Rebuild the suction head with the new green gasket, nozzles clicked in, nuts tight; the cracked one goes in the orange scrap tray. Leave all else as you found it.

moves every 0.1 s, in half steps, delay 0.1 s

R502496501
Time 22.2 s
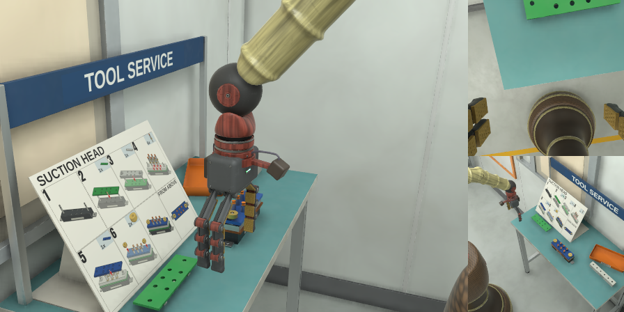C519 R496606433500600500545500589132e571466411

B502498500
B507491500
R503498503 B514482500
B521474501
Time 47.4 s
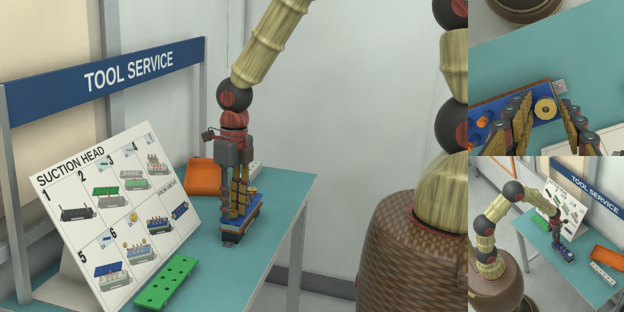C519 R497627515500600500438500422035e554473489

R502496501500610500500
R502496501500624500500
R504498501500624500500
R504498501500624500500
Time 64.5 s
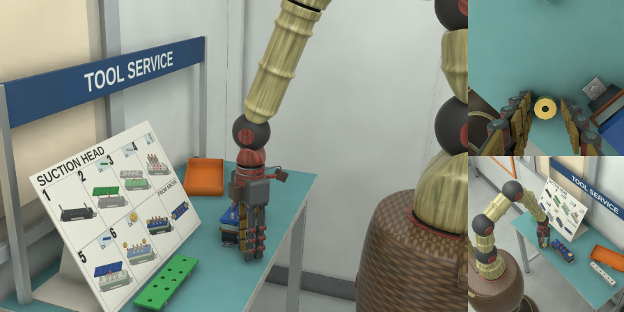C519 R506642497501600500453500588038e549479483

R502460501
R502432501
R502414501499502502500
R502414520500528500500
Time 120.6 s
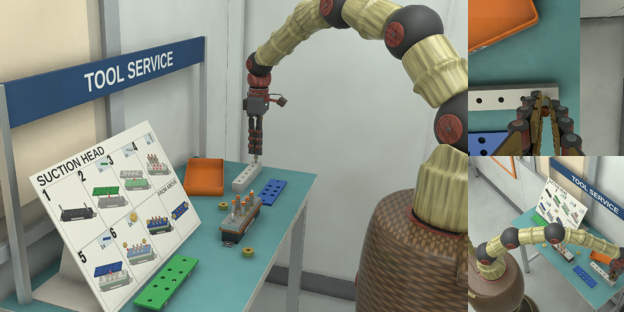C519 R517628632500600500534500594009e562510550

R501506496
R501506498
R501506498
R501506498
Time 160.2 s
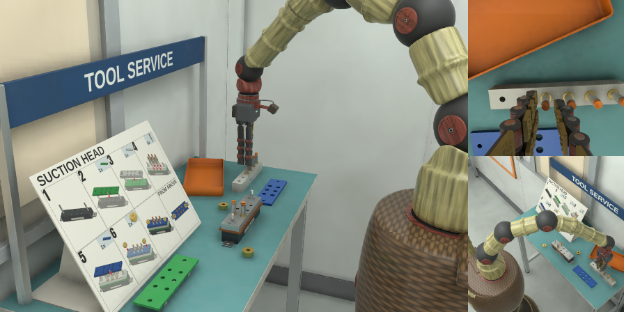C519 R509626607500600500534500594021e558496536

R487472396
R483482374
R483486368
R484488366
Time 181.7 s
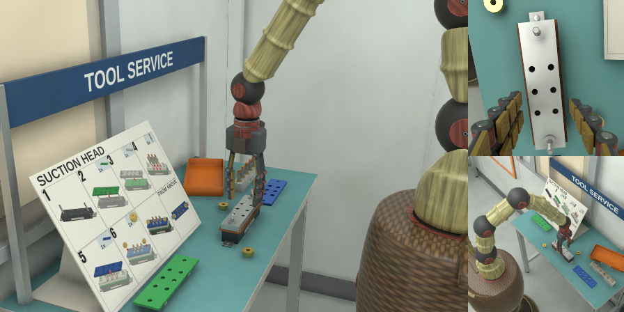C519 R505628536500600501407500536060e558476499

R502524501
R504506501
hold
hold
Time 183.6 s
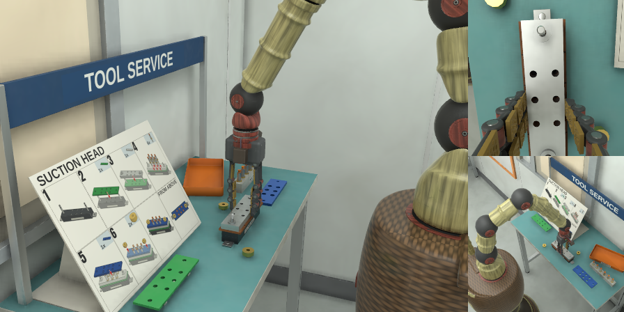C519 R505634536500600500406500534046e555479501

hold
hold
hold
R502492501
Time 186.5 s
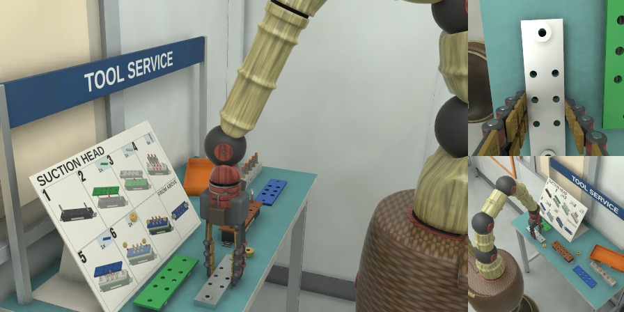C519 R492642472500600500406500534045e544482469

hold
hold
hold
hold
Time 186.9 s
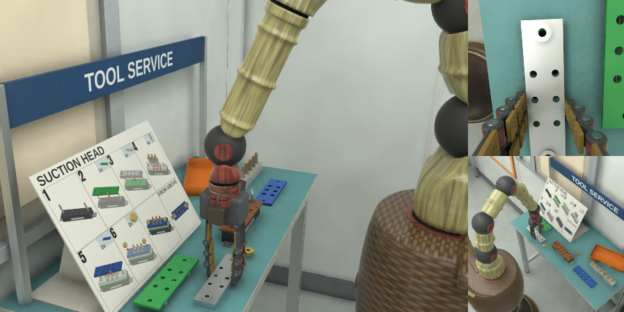C519 R492642472500600500406500534045e544482469

hold
R502498501500500500524
hold
hold
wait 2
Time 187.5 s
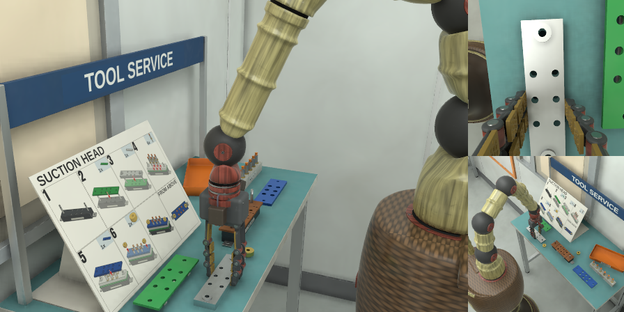C519 R492642472500600500406500534046e544482469

hold
R504496501
hold
hold
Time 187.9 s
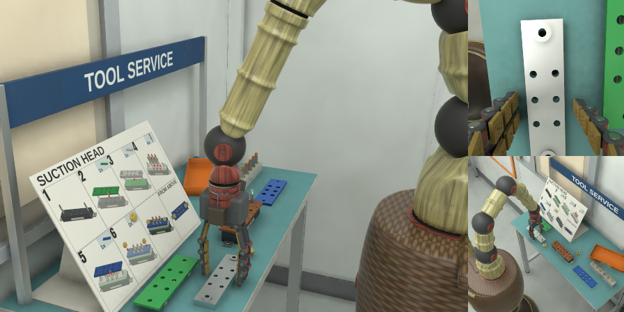C519 R492642472500600500406500534069e544482469

hold
R502494501
R502480501
R502464507
R507456528
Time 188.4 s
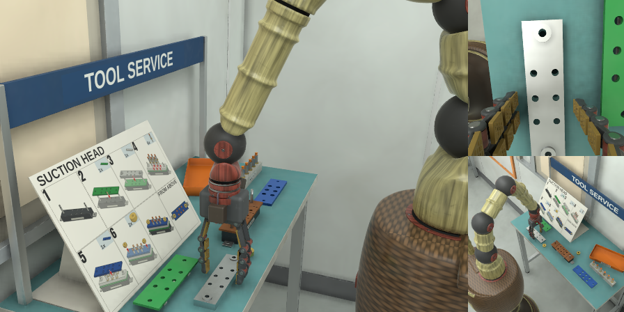C519 R492640472500600500406500534069e545481469

R515456556
R522468590
R524478616
R528486630
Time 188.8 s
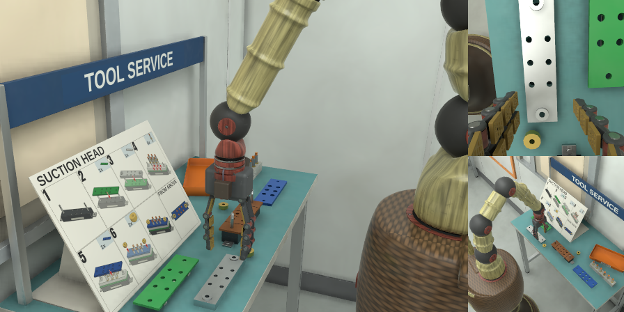C519 R495633486500600499406500534069e551476474

R527488632
R527488632
R528490630
R527492625
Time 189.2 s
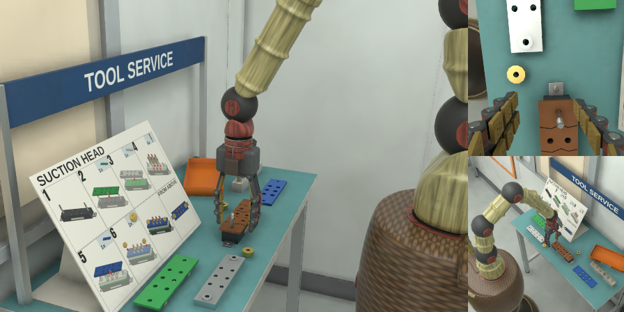C519 R500631513500600499406500534069e554475487

R526498616
R519510587
R514524553
R507528523
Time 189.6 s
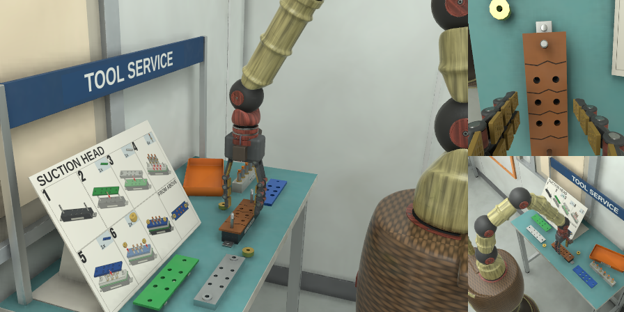C519 R504632534500600499406500534069e556478499

R502522507502500501500
hold
hold
R503496499
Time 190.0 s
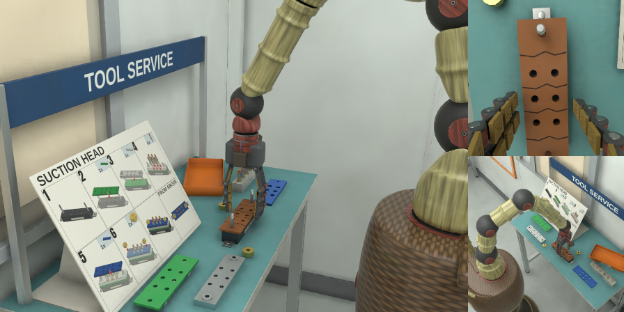C519 R505636536500600499406500534069e554481502

hold
hold
R502498501500500500479
hold
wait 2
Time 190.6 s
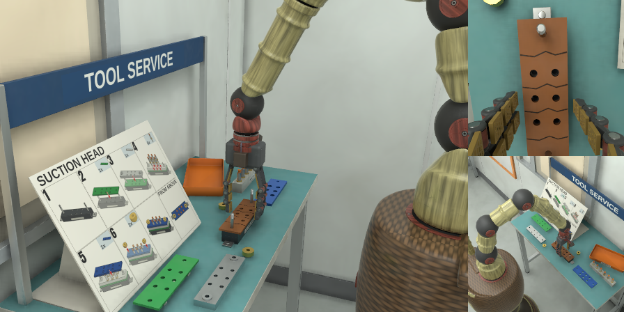C519 R505636536500600500406500534069e554481502

hold
hold
hold
hold
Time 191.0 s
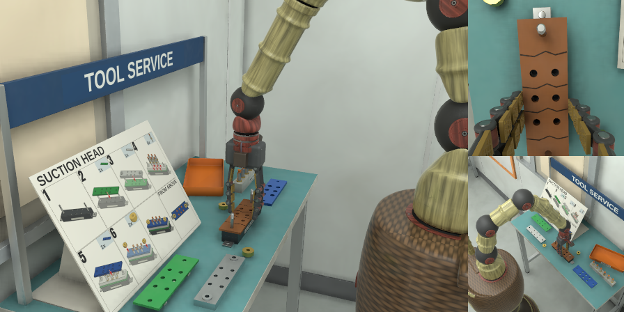C519 R505636536500600500406500534055e554481502

R501496498500500500492
R501486498
R502470501
R502446501
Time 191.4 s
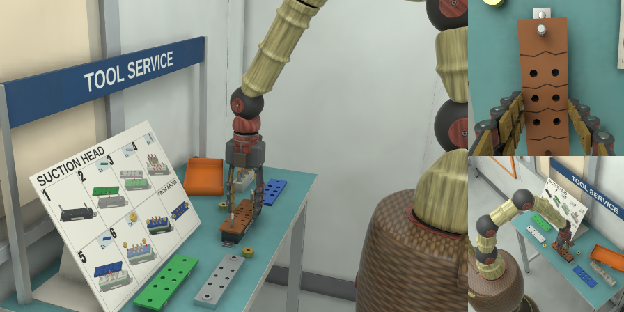C519 R505636536500600500406500534055e554480502

R502428501
R495428515500498500500
R487446540500494500500
R472474575498490499500
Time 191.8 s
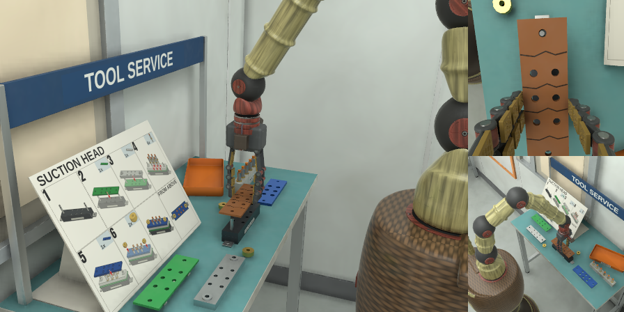C519 R504623537499600500406499534055e560474498

R462496607498488499500
R455508626500484500500
R454512630502482501500
R456512629504482501500
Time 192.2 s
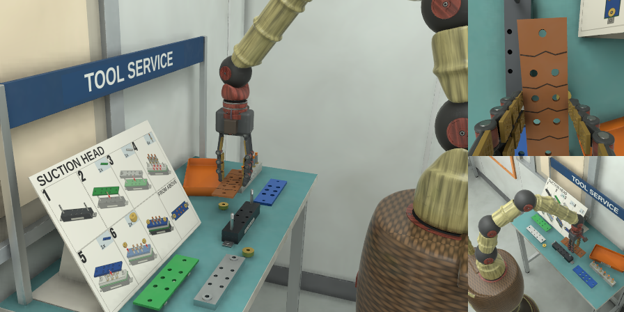C519 R496621557500600498403501525055e555480509

R456514629504482501500
R455520628503480503500
R453526628503480503500
R454528624503482503500
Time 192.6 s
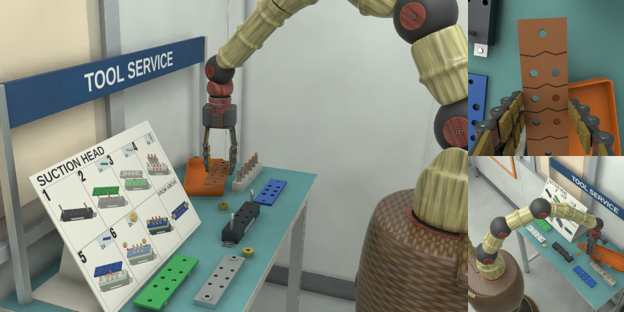C519 R487625584501600499401501512055e547494524

R456528618504486501500
R465522596504488501500
R475514568504492501500
R485504537503496503500
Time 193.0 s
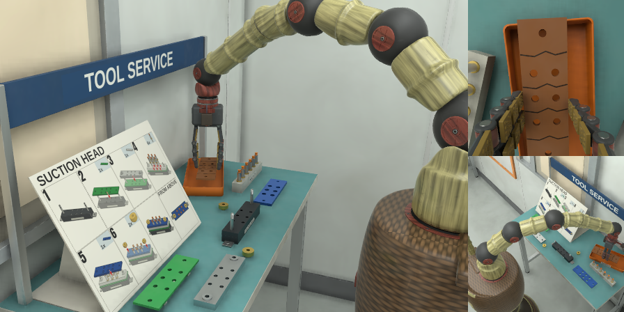C519 R478631608501600498400501501055e541515539

hold
hold
R501496496
hold
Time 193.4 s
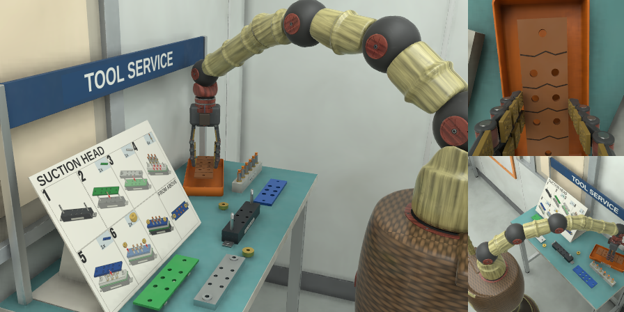C519 R476632613500600500400500499055e540519541

R501502498500498500500
R501510498
R503518497
R503526497
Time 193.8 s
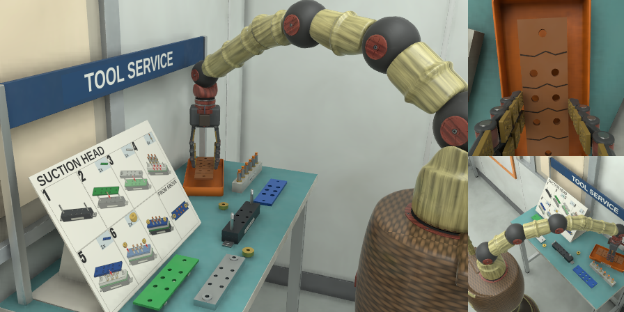C519 R476634613500600500400500498055e540520541

R501528498
R501528496
R501522496
R501512496
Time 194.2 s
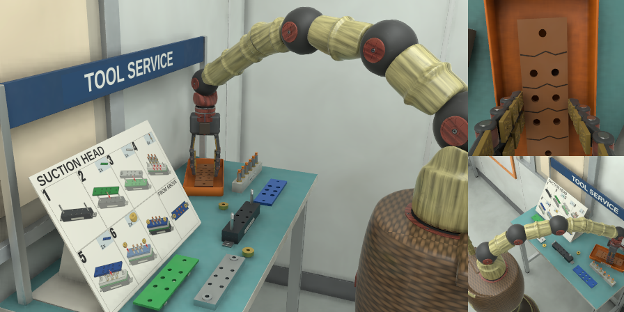C519 R476640613500600499400500498055e539525542

R501506496
hold
hold
R501502496500500500510
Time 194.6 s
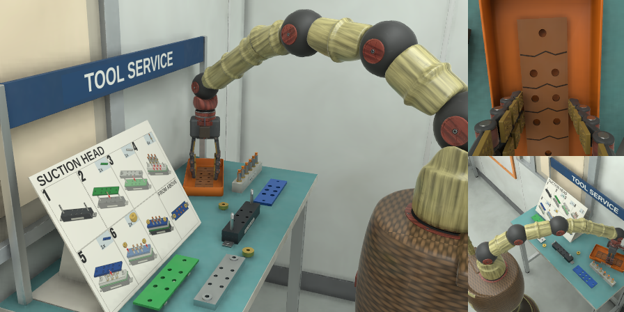C519 R476642613500600500400500498055e539526543

R503502497500500500508
hold
hold
hold
R503500497
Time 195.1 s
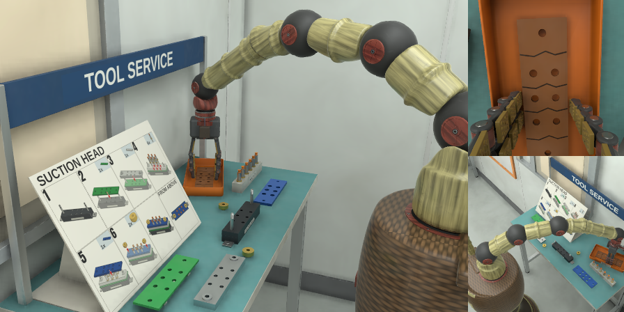C519 R476642613500600500400500498063e539526543

R503492497
R503466497
R503438491
R508426463500502500500
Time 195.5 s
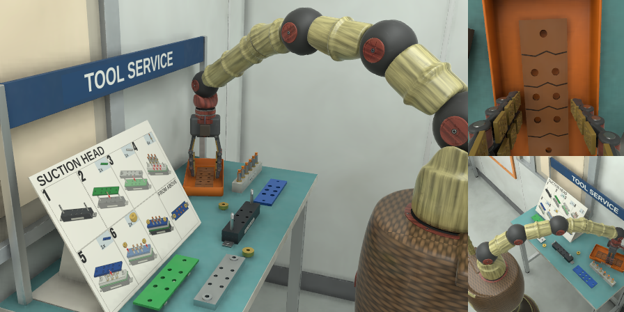C519 R476639614500600500400500498063e539524542

R520440429500504500500
R529456396500506500500
R534468374499508497500
R537476365499508497500
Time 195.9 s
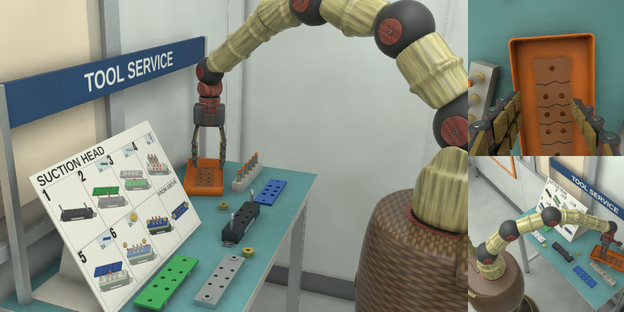C519 R480628598499600501400499502063e543507534

R535478364499510497500
R537478365498510499500
R537478365498510499500
R537478367498510499500
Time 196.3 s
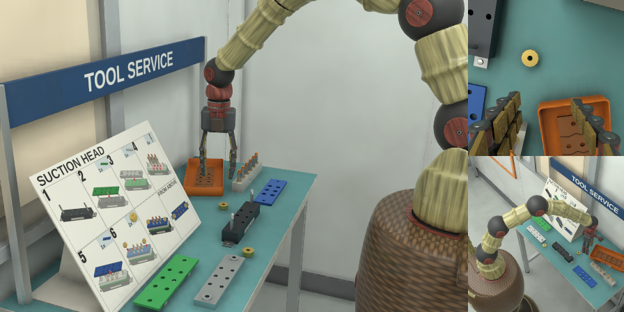C519 R488624570499600501400499509063e549489518

R530480369496510499500
R508486376496510499500
R481494382497510497500
R461498377499510497500
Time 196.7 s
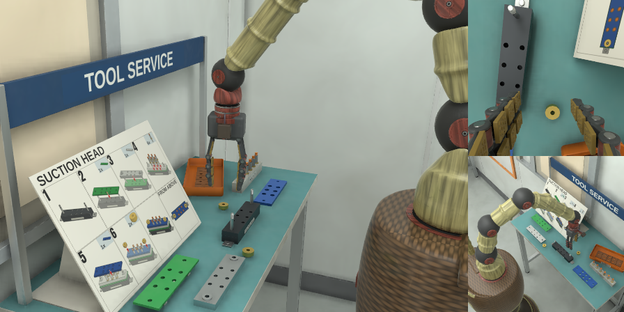C519 R492621544499600501401499516063e554478503

R452500372498510499500
R454502368498510499500
R456508369497510501500
R455518371497510501500
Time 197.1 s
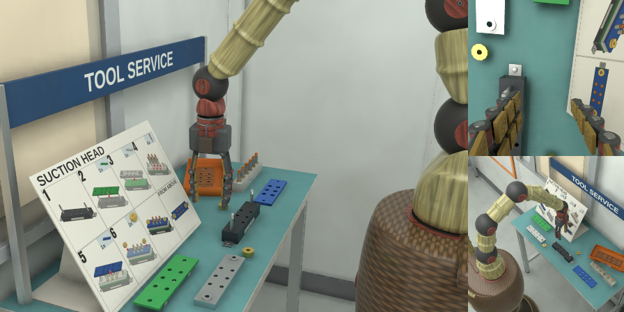C519 R482622517500600501403500523063e550477490

R454528373497508501500
R454534375497508501500
R456536375497508501500
R458536380497508501500
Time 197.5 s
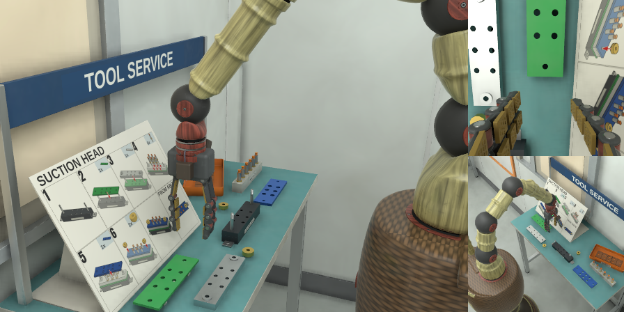C519 R473628491500600501404500529063e543480479

R461532390497508501500
R469524416497506501500
R481516445
R489506475
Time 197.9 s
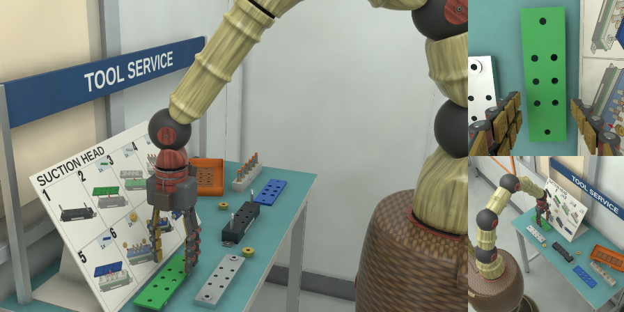C519 R466635470501600501406500534063e535485468

hold
R500496500
hold
hold
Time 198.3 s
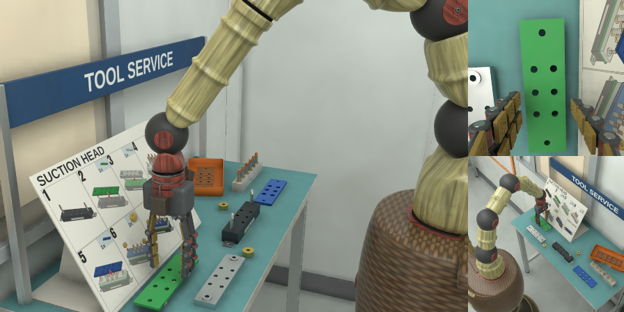C519 R465636468500600500406500534063e534487467

R502498501500500500507
R501504498
R502512494
R502516494
R503516499
